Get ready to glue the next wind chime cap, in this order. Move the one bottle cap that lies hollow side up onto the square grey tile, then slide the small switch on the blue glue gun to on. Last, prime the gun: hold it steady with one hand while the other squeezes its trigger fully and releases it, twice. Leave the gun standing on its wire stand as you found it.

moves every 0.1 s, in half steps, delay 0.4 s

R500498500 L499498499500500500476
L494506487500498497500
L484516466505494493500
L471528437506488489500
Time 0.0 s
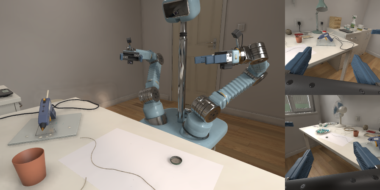C517 R480519486511508401402486488094e520533606 L552519428401507490491508599094e649548494

L461538414508484485500
L458546404510484481500
L455550398510482481500e458430444
L457548400510480481500e453434440
L458548401510480481500
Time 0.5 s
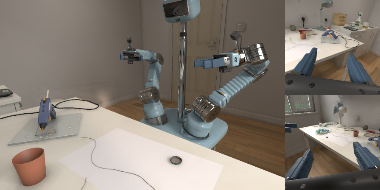C517 R480519486511508401402486488094e521533606 L548524419402513485486506599070e647543491

L458548401510480481500
L457548400510480481500
L457548400510480481500
L459546400508480482500
L458548398507480481500
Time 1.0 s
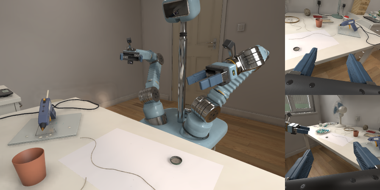C517 R480519486511508401402486488094e521534606 L537537393409531473472500596070e636525477

L458546401508482479500
L459546403510482481500
L460544404508480482500
L467540417507482486500
L475528439504488489500
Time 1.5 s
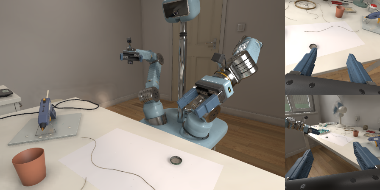C517 R480519486511508401402486488094e521534606 L525550367421549462457499590070e615511459

L487514464502492493500
L494502487
L499496499
hold
hold
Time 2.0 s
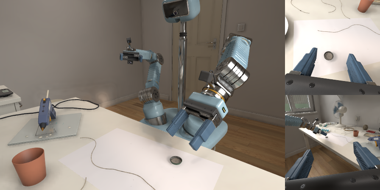C517 R480519486511508401402486488094e521534606 L517560347434562457445500584070e593508442

hold
hold
L501492501
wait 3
L493512495500500500474
L485528489
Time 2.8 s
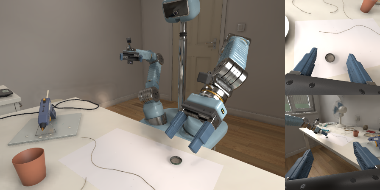C517 R480519486511508401402486488094e521533606 L516560346435562456444500583070e592508441

L482532486
L488524489
L493516495
L496514498
L497512500
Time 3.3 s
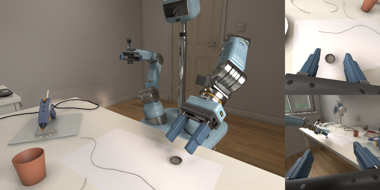C517 R480519486511508401402486488094e521533606 L515563345435562456444500583048e590508439

L500510500
L501506501
hold
hold
hold
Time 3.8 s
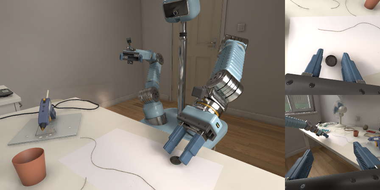C517 R480519486511508401402486488094e521533606 L513568343435562456444500583044e587509437

L500496500
hold
hold
L500496503500500500479
hold
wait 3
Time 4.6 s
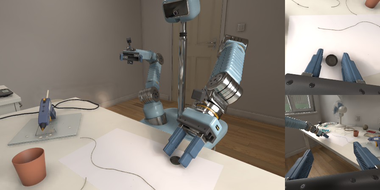C517 R480519486511508401402486488094e521533606 L513570343435562456444500583044e587509436

L501496501500500500493
L501496501500500500504
hold
L500496500
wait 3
R482504486503500500472 L501472501
R464512471507498499500 L498446504
R440520454511496501500 L487428509500502500500
R426526443513496499500 L470428521500504500500
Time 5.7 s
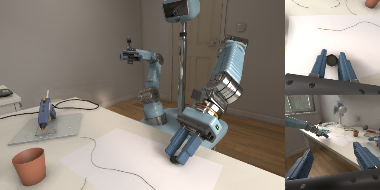C517 R480519486511508401402486488094e521533606 L513569343435562456444500583029e587509436

R419528436516496500500 L442448538500510500500
R419528436516496500500 L419476553500514500500
R416530433516496500500 L404492564500516500500
R418530434516496500500 L405496565500516500500
R418528434516498500500 L405496565500518500500
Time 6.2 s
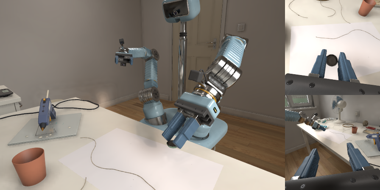C517 R468523477513515402402488485066e509523598 L510557345434562457445500584029e588508439

R417526437516498500500 L407498564500518500500
R417528437516496500500 L405498565500516500500
R419528436514496501500 L407498564500516503500
R419526436514498501500 L407496564500516503500
R418526434514498501500 L408496562500516500500
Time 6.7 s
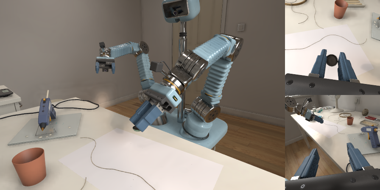C517 R447532460518529406403491479066e489510576 L487554360429562466457500590029e582508439

R417526437514496498500 L407496564500516500500
R419526436514496498500 L407496564500516500500
R419528436514498501500 L408498562501516501500
R422526436514498501500 L407496564500516503500
R427534439514498501500 L408496562499516501500
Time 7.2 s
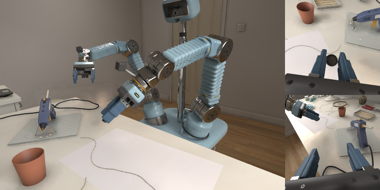C517 R425540443522542412404494474066e471508549 L462555376425562477471500596029e570508438

R441540445511498501500 L416496559499514501500
R467544460 L433496548500512500500
R492542475500500500500 L454498533501508501500
R505524490 L481496517
L494496505499502501500
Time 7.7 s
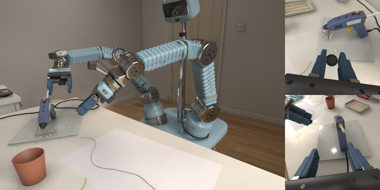C517 R404548427525554420405499470066e454519522 L438555393423562488485500599029e554511437

hold
L503496500500500500500
hold
hold
hold
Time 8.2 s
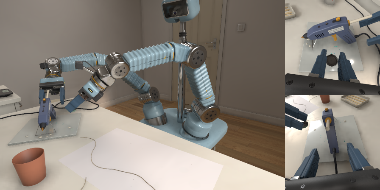C517 R400557420526556421405500469066e449525515 L427555400422562493491500600029e546514438

R503492500 L504498499
hold
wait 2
L489518499
R503500500500500500484 L476538497
R504518489 L472548495
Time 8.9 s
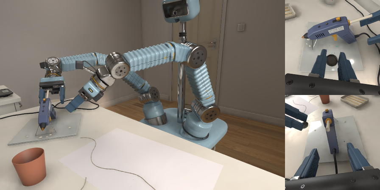C517 R400556421526556421405500469066e449525515 L427555400422562493491500600029e546514438

R506534476 L479542497
R510538469 L489534499
R510532469 L497524500
R513522472500498500500 L501510501
R512516474
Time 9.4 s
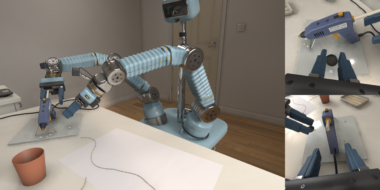C517 R400558420526556421405500469050e449525515 L423562399422562493491500600029e542516437

R508508485500500500500
hold
R503496500
R503496500500500500460 L503498500500500500521
R503496500500500500460
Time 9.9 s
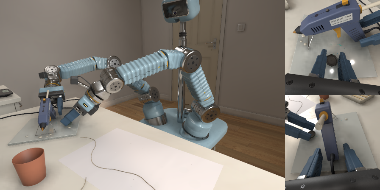C517 R402566412527556421405501468050e448529510 L421568399422562493491500600029e540518435

R501498501500500500460
R501496501500500500465 L501496501
hold
hold
hold
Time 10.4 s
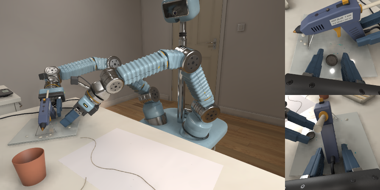C517 R402567411527556421405501468035e448529509 L422568399422562493491500600049e540518435

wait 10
R503498500500500500510
R503498500500500500506
hold
R500494503 L501498501
R500492506500500500466
R500492506
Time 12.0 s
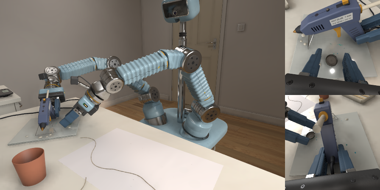C517 R402567411527556421405501468033e448529509 L421568399422562493491500600050e540518435

R501494504 L500496500
hold
hold
R503496500499500501500
hold
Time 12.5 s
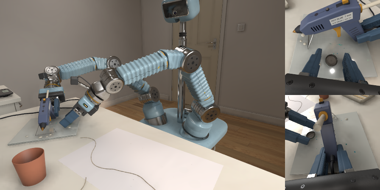C517 R402566412527556422405501468025e448529510 L421568399422562493491500600050e540518435

hold
L504492502
L510470502
L513446502
L509428498505498503500
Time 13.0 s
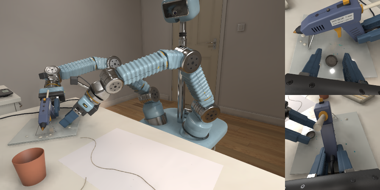C517 R402566412527556421405500468025e448529510 L421568399422562493491500600050e540518435

L501420492511494506500
L487424485519490510500
L476430482528486513500
L469436477530484516500
L467438478530486516500
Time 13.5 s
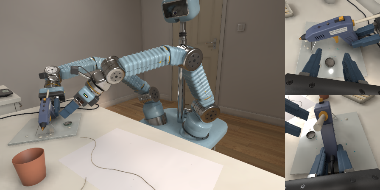C517 R402566412527556421405500468025e448529510 L423557399421561494490497599050e542516437

L474448483525488513500
L482464486518490511500
L492478494
L497490497503498503500
hold
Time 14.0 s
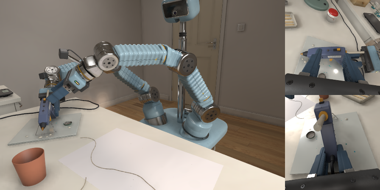C517 R402566412526556421405500468025e448529510 L416540394415553498480472594050e535521435

hold
L489508502
L473518503
L466526504
L472524501
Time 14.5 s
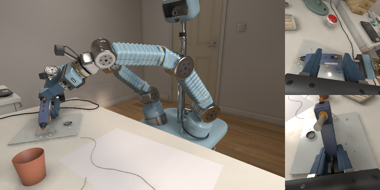C517 R402566412527556421405500468025e448529510 L413537393414550498478466591050e532523434

L483520499
L496516496
L503508492
L506506489
L508504488
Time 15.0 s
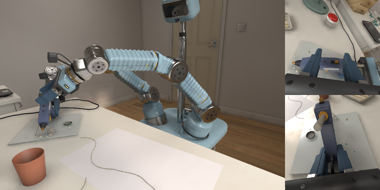C517 R402566412527556421405500468025e448529510 L407543393414550498478466591050e527528433

L508504488
L505500493
hold
hold
L517488504500500500528
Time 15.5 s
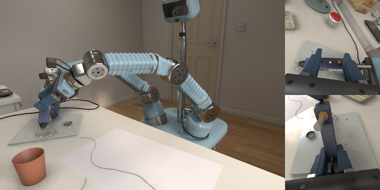C517 R402566412527556421405500468025e448529510 L407546390414550498478466591050e526529432

L535480512
L551482530
L555498544503500500500
L540516545514502501500
L516530536525506502500
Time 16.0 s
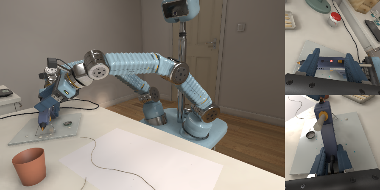C517 R402567412527556421405501468025e448529510 L409545390413550498478466591066e527529431

L497542527531508502500
L490544525530508503500
L490534519524506503500
L495522515517506501500
L498510510508504501500
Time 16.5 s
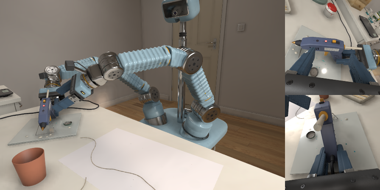C517 R402566412526556421405500468025e448529510 L417548400413549506481455587079e540519433

hold
hold
hold
hold
hold
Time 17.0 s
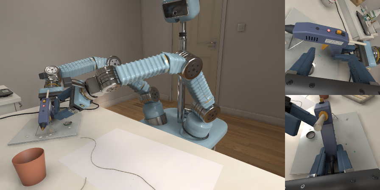C517 R402566412527556421405500468025e448529510 L415556403413546517485441579079e539523428

hold
hold
hold
hold
hold
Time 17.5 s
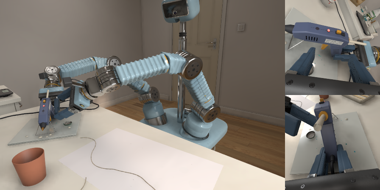C517 R402566412527556421405500468025e448529510 L415556403413546517485441580079e539523428

hold
hold
hold
hold
hold
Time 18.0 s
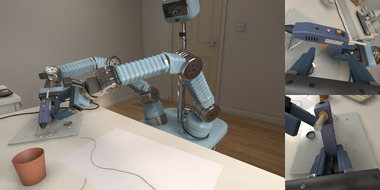C517 R402566412527556421405500468025e448529510 L415556403413546517485441580079e539523428

hold
hold
hold
hold
hold
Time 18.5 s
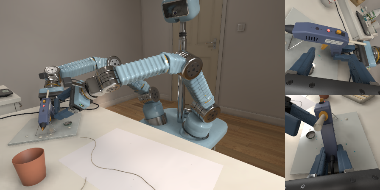C517 R402566412527556421405500468025e448529510 L415556403413546517485441580079e539523428

hold
hold
hold
hold
hold
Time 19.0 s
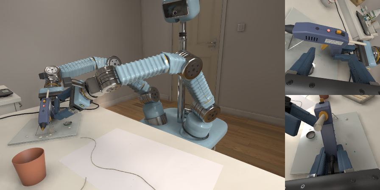C517 R402566412527556421405500468025e448529510 L415556403413546517485441580079e539523428

hold
hold
hold
hold
hold
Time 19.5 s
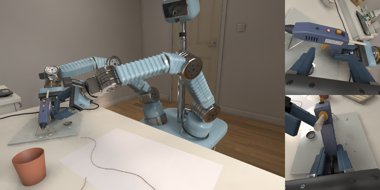C517 R402566412527556421405500468025e448529510 L415556403413546517485441580079e539523428

hold
hold
hold
hold
hold
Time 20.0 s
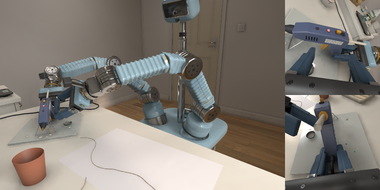C517 R402566412527556421405500468025e448529510 L415556403413546517485441580079e539523428

hold
hold
hold
hold
hold
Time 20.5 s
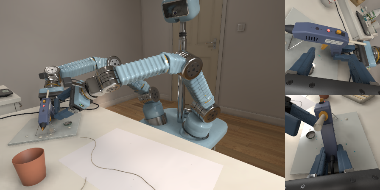C517 R402566412527556421405500468025e448529510 L415556403413546517485441580079e539523428

hold
hold
hold
hold
hold
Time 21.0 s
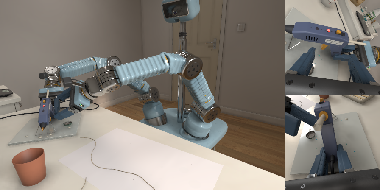C517 R402566412527556421405500468025e448529510 L415556403413546517485441580079e539523428

hold
hold
hold
hold
hold
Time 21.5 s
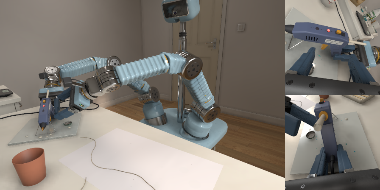C517 R402566412527556421405500468025e448529510 L415556403413546517485441580079e539523428

hold
hold
hold
hold
hold
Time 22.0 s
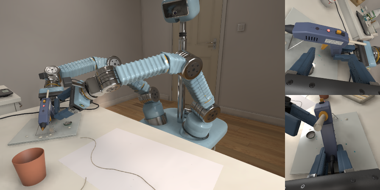C517 R402566412527556421405500468025e448529510 L415556403413546517485441580079e539523428

hold
hold
hold
hold
hold
